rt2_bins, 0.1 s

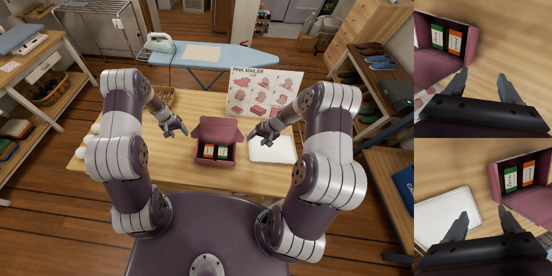R 470 -176 156, 6 29 -95, 4 95 29, 67. L 459 212 154, 6 -29 -95, -9 95 -30, 67. Base. Camera 10 9 849, 54 7 -84, 13 -99 0

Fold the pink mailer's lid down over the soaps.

0 137 130 128 127 126 130 73 137 126 128 127 126 127 74 128 128 128
